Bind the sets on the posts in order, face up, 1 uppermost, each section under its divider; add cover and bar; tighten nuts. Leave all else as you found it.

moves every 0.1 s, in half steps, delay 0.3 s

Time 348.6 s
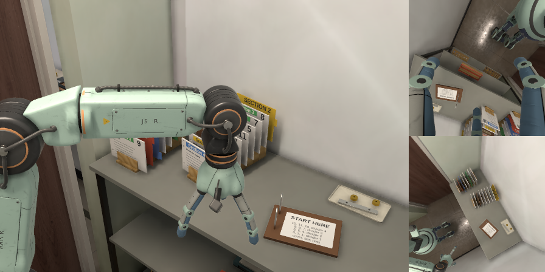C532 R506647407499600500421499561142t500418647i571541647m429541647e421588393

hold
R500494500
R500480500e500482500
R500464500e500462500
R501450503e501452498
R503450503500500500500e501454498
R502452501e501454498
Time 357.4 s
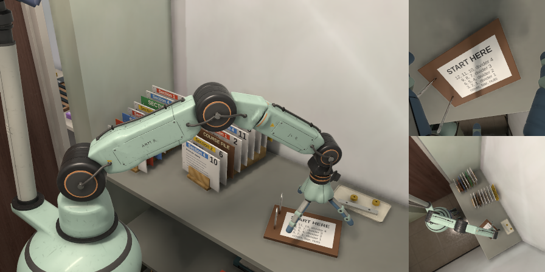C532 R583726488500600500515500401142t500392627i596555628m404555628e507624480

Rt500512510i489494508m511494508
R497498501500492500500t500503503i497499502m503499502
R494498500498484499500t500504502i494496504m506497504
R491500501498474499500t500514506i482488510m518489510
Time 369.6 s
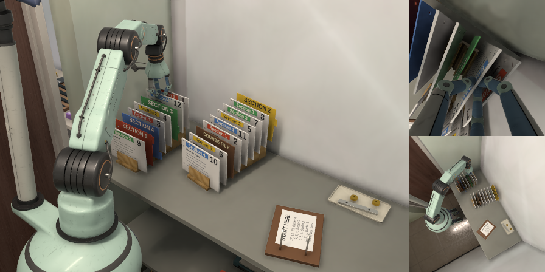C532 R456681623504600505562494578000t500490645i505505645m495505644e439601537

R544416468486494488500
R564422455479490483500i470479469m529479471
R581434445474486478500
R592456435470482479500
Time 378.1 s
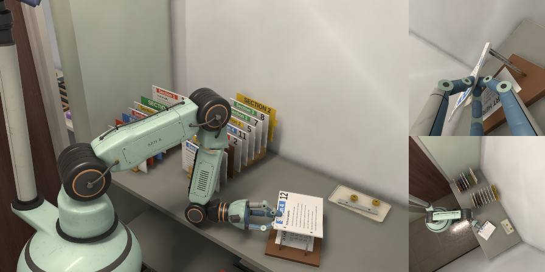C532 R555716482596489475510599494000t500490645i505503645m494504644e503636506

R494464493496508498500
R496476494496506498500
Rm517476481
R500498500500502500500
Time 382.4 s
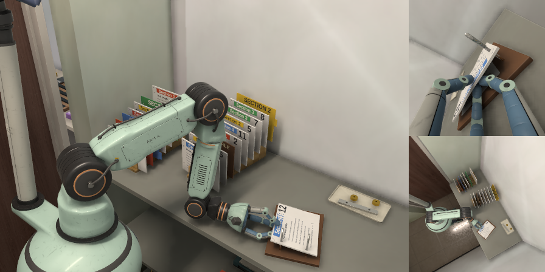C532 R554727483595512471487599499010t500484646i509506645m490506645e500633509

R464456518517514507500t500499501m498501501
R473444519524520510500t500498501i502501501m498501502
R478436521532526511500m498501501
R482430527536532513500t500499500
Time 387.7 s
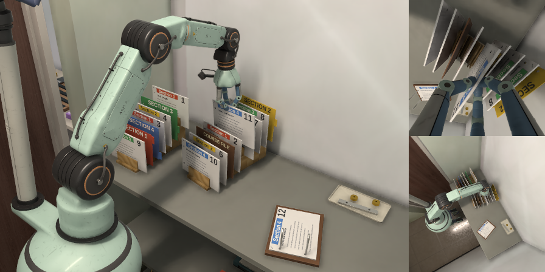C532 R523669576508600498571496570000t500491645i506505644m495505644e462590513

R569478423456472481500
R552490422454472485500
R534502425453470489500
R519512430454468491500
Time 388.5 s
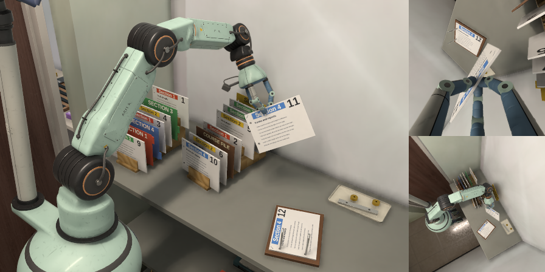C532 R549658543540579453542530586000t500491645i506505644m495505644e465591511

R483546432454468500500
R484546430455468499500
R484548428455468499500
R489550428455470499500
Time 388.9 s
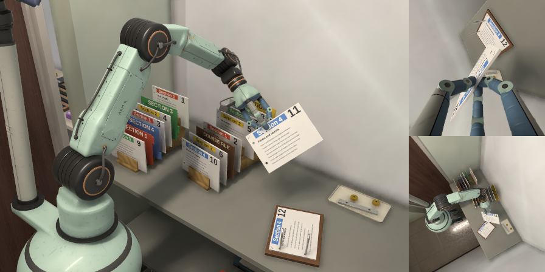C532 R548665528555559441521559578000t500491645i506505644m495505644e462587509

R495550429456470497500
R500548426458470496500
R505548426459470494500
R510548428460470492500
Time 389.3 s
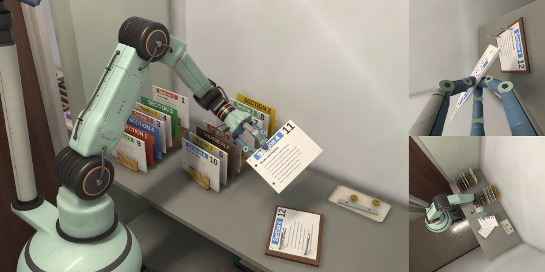C532 R545675512570537439506582557000t500491645i506505644m495505644e462587508

R514550434461472490500
R517552438463474489500
R519554445468476489500
R520552452472480490500
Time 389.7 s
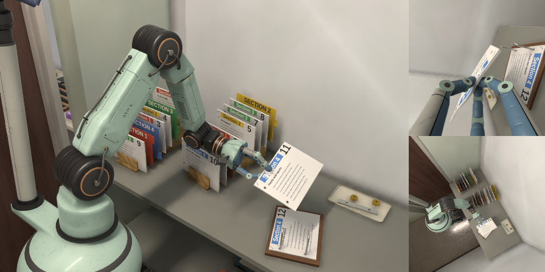C532 R547685496585516449500596529000t500491645i506505644m495505644e471594510

R518548462476484490500
R514544471482488492500
R507536483491494496500
R500528494
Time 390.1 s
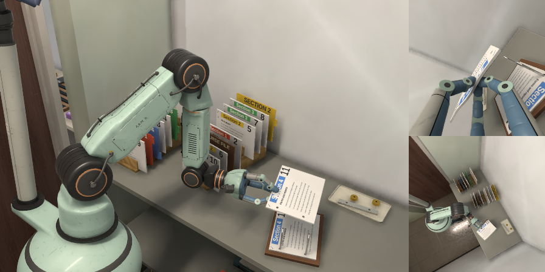C532 R552696485593497464505600505000t500491645i506505644m495505644e489611508

R498516499
hold
hold
hold
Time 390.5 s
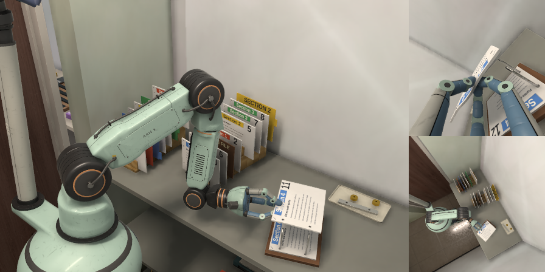C532 R554704481595491469508600497000t500491645i506505644m495505644e498624506

hold
R504514506496498498500
R507528509494498498500
R507534509494498498500
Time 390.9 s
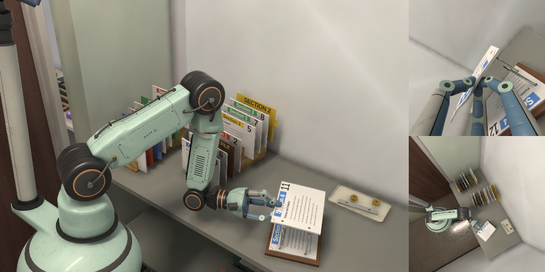C532 R554704481595491469508600497000t500491645i506505644m495505644e498624506

R506530507496498498500
R503524503
R500520500
R500514500
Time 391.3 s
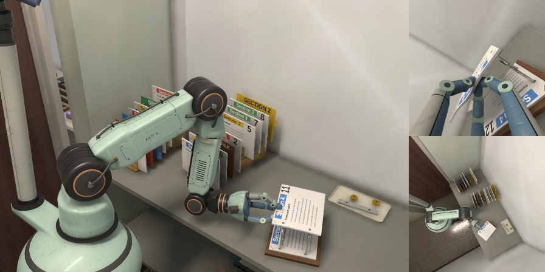C532 R555710483595489471510599494000t500491645i506505644m495505644e501632507

R500508500
R500506500
R498506499t500528479m530479468
R500506500
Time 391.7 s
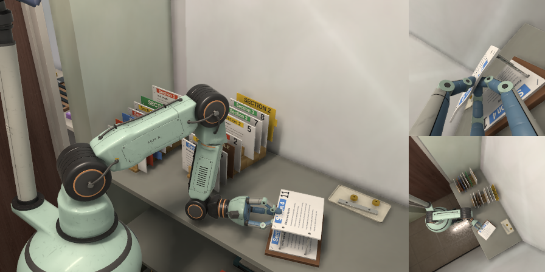C532 R555714483595488471510599493000t500491645i506505644m495505644e502635508

R500504500
hold
R500502500
hold
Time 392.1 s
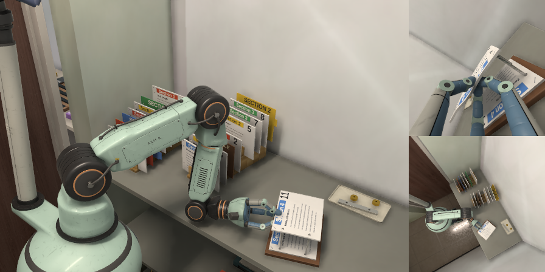C532 R555715483595488471510599493000t500491645i506505644m495505644e502636508

hold
R500508500501500503500
R498518499501500507500
R498526499504500512500
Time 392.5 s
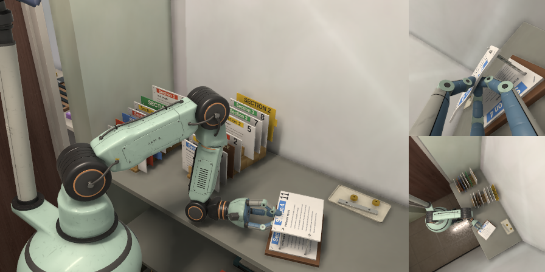C532 R555715483595488471510599493000t500491645i506505644m495505644e502636508

R500528500506500518500
R500530500507500520500
R500530500507500520500
R500524500505500515500
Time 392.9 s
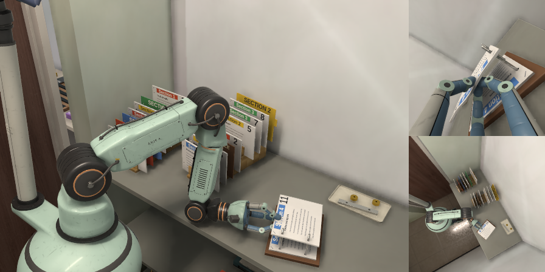C532 R555721483596498471501600496000t500491645i506505644m495505644e502636508

R502516501504500510500t500522486i475484478m524483478
R502508501t500508496i490494494m509493494
R500502500501500503500t500499500i501500500m499500500
Rt500497500i502501500m498501500
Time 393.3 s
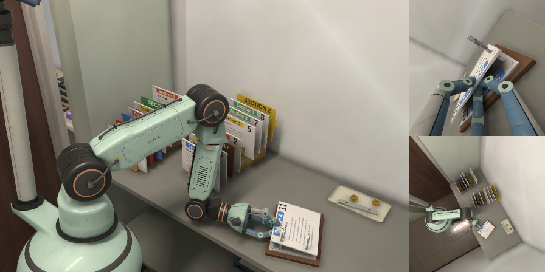C532 R555726483595510471490599500000t500491645i506505644m495505644e501634508

Rt500496500i503502500m497502500
Rt500498499
Rm498501500
hold
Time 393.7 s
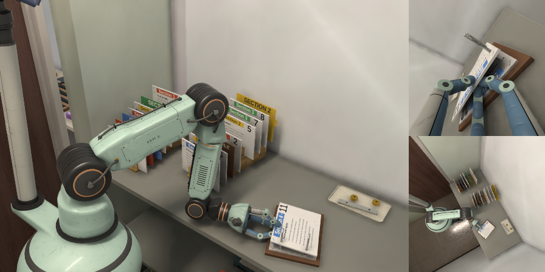C532 R555727483595511471489599500007t500487646i508507645m493507645e501634508

R498500499
R490500502
R477498508
R462492512t500499501i502500501m497501501
R452484517500502500500t500498501i503500501m496501501
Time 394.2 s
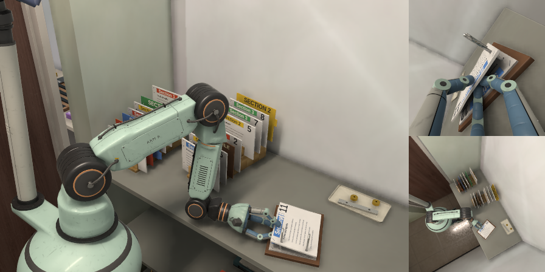C532 R555727483595511471489599500010t500486645i510508645m491508645e501634508

R448474521508508501500t500498501i504501501m496500501
R445464527517514505500t500498501m497500501
R443454533526522506500m498500501
R443448537529528508500i501500500
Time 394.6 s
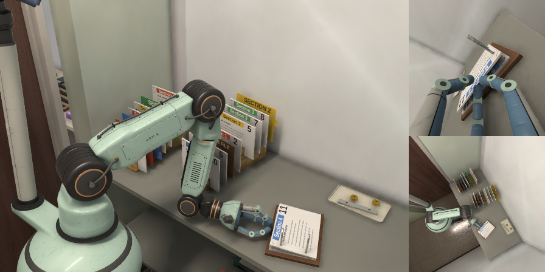C532 R547725485595511471488599500012t500485646i511508646m489508645e498632513

R443442543533532509500
R443440548539536510500m499500500
R446440551541538511500
R446442556541538511500
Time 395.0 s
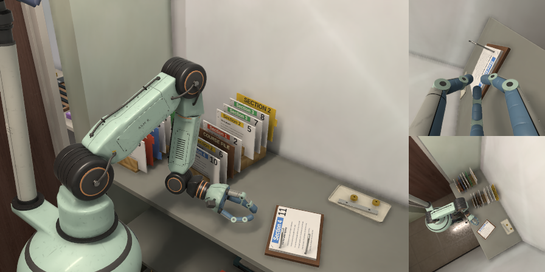C532 R535716491589521460485597519017t500484647i514509646m486508647e483616521

R448444561541538511500
R451450564540538513500
R454456568540538513500
R459462567539538510500
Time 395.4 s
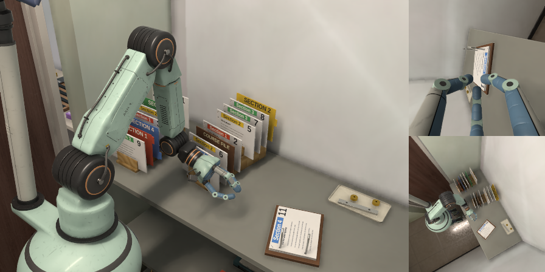C532 R522703502574541447488586550017t500483647i514509646m485508647e462593518

R462468569539540510500
R464472570539540510500
R468478571539540510500
R471484570539540510500
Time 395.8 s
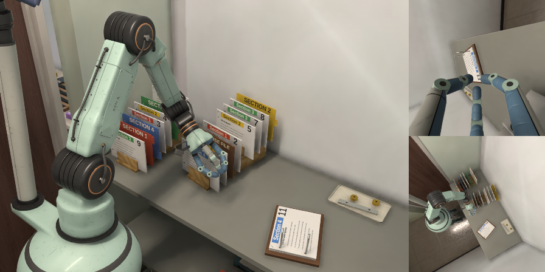C532 R510694515555563445500566575018t500483647i514509646m485508647e451583509

R474488567539540510500
R477492564539540510500
R481496561539540510500
R484498558539540510500
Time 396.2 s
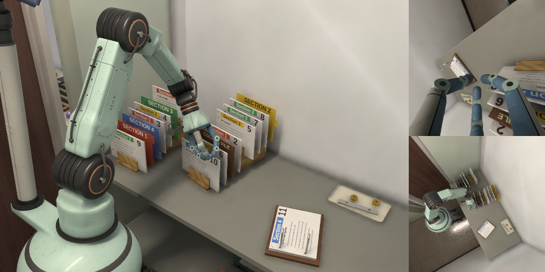C532 R501690532531583454524540589018t500483647i514509646m485508647e448580506

R487500553539538510500
R487504547537538509500
R489504541534536508500
R492506536531532509500
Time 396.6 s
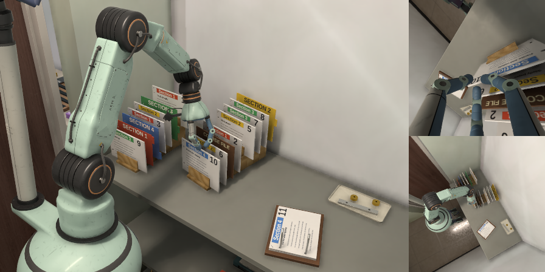C532 R496690544515594470545520587018t500483647i514509646m485508647e449579504

R495508526526526506500
R499508519520520504500
hold
hold
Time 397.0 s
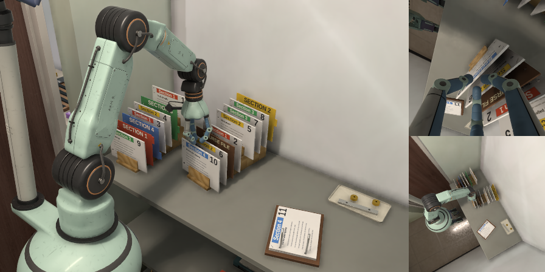C532 R493691554504600492566503575018t500483647i514509646m485508647e449578502

R500500500
hold
R500504500
R497522497503502497500
R495540496507502494500
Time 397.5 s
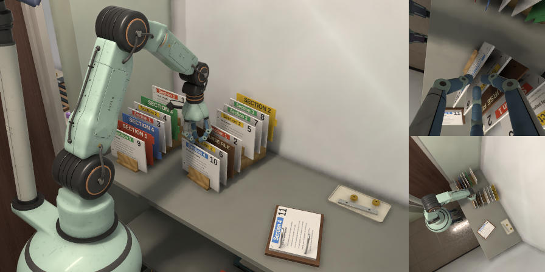C532 R493692557502600501573498569018t500483647i514509646m485508647e449578501

R499540497
R500530500t500505500i497498500m504498500
R502516501
R500506500t500505500i497498500m504498500
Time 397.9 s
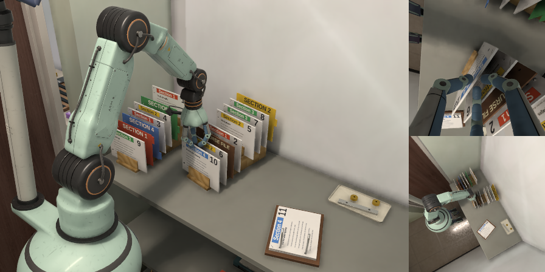C532 R492699556504600504573494568018t500483647i514509646m485508647e450579502

Rt500505500i496498500m504497500
Rt500501500m500499500
Rt500501499i500499500m501499499
Rt500513493i486491491m516490490
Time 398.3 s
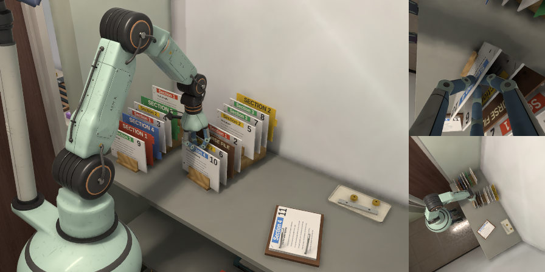C532 R492701557504600504573494568010t500488647i511507646m489507647e451579503

Rt500525484i473484478m529483477
R500496500t500531477i466480467m535479467
R500480500i469480469m530480470
R498460499m529479471
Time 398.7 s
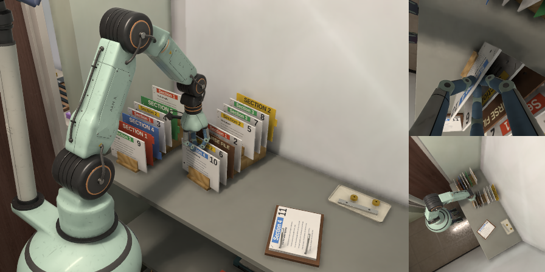C532 R492701557504600504573494568003t500490646i508506646m493506645e451579503

R497440497501502498500i470479470
R498428495499500497500
R504430491492494499500
R510438487486490498500
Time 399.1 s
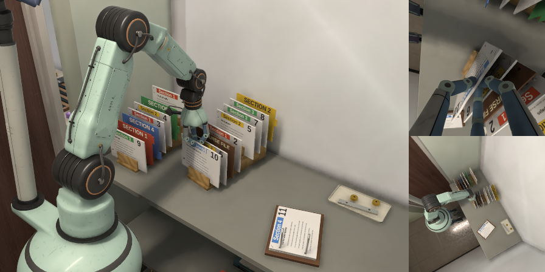C532 R492695556504600504573494568000t500492645i506506644m495506644e449578501

R516448478480484496500i471478470m528478471
R521458472472480495500
R527466466466476494500
R531474461462472493500
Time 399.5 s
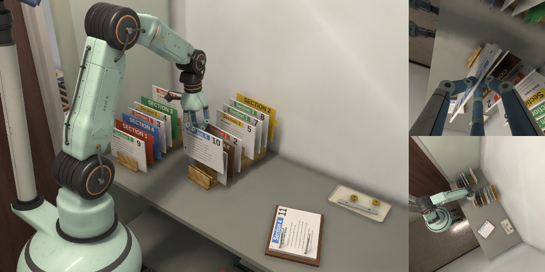C532 R494679553507600495568499573000t500492645i506506644m495506644e444574495

R536482455460470492500
R541488450458468491500m527477472
R542496446456468490500
R545502443456468490500
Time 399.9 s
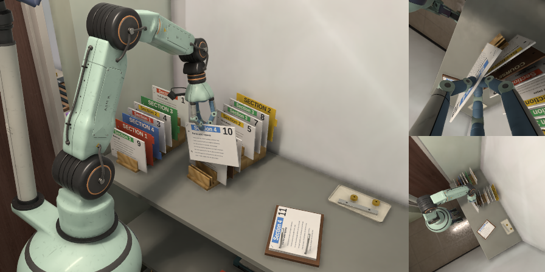C532 R500673545514596474554514583000t500491645i506506644m495506644e445575497

R549508440456466490500t500529479i469480470m530480469
R550514437454466490500
R551520435454466490500
R552524433456466490500
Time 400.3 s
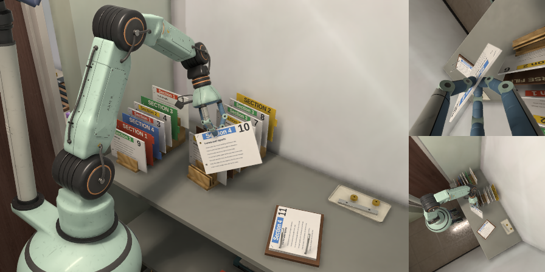C532 R512672530532580449533541585000t500492645i506506644m495506644e448578502

R553528431456466490500
R553532431456466490500
R552536433456468490500
R551538435456466490500
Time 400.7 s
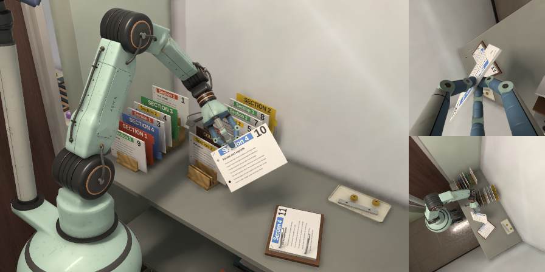C532 R523675517549560437519563575000t500492645i506506644m495506644e451580504

R549540434456466490500
R547542435456468490500
R543544438456468490500
R542546442456466490500
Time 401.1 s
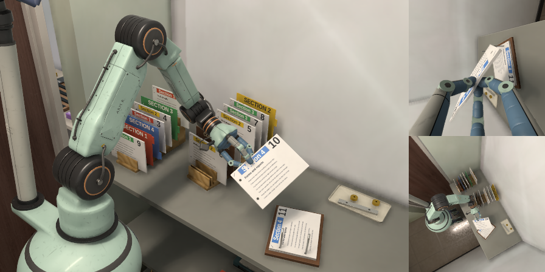C532 R537682501571531437507586551000t500492645i506506644m495506644e462587509

R538546446460468492500
R533546451462470493500
R529544458466474494500
R524544463470478494500
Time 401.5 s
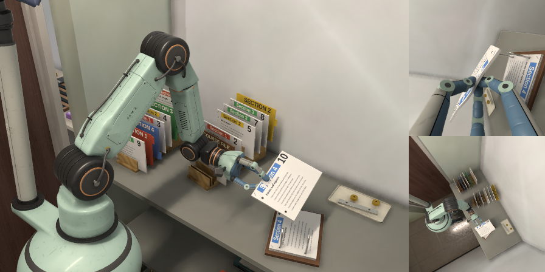C532 R546689491585509448505597526000t500492645i506506644m495506644e474597512

R517540470476482494500
R512538477482486497500
R507532488490492498500
R502526496
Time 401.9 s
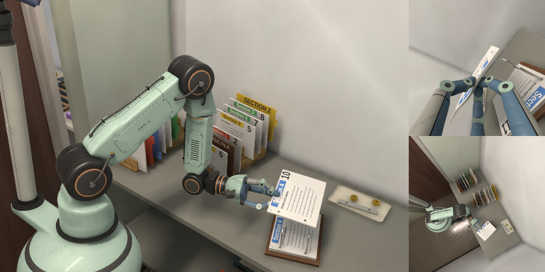C532 R552698483593494464508600502000t500492645i506506644m495506644e490613509

R498516499
hold
hold
hold
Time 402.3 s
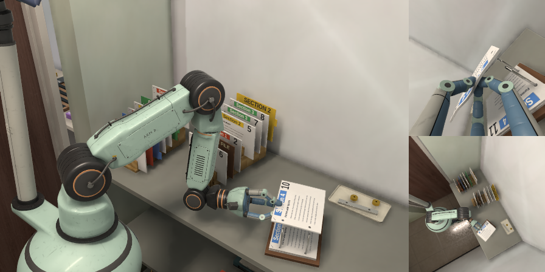C532 R554704481595490469509600497000t500492645i506506644m495506644e498624506

R504514506498498499500
R509528510494498500500
R508534508494498500500
R506530507496498498500
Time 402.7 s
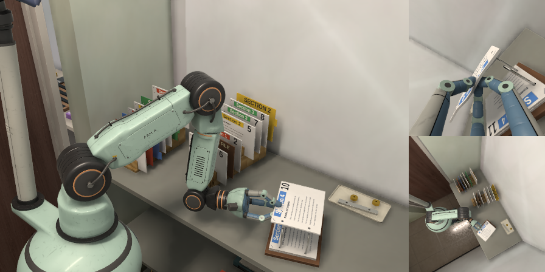C532 R554705481595490470509600497000t500492645i506506644m495506644e498624506

R503524503
R500520500
R500514500
R500508500
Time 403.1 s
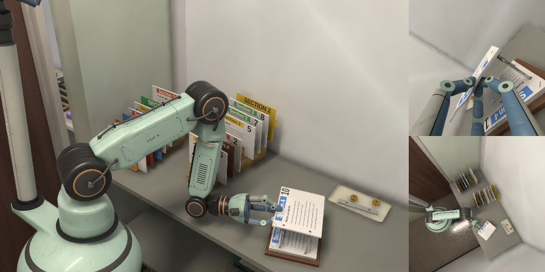C532 R555711483595488471510599493000t500492645i506506644m495506644e501632507

R500504500
R498504499
R500506500
R500506500
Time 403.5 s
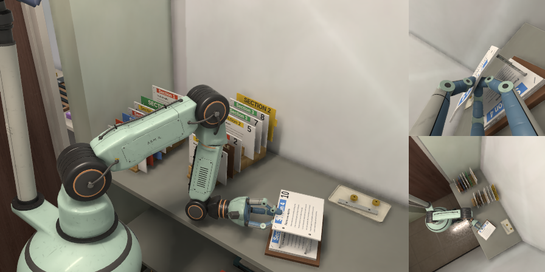C532 R555714483595488471510599493000t500492645i506506644m495506644e502635508

R500504500
hold
hold
R500508500500500504500
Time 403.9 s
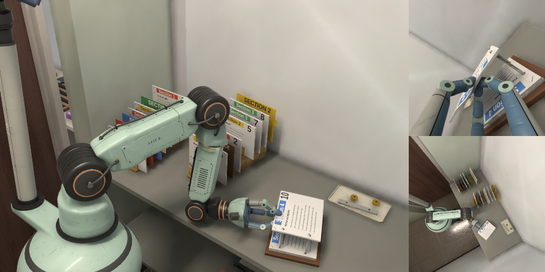C532 R555715483595488471510599493000t500492645i506506644m495506644e502636508

R500516500501500507500
R500522500504500512500
R500526500506500518500
R498528499508500518500
R500526500506500518500t500524484i474482476m525481477
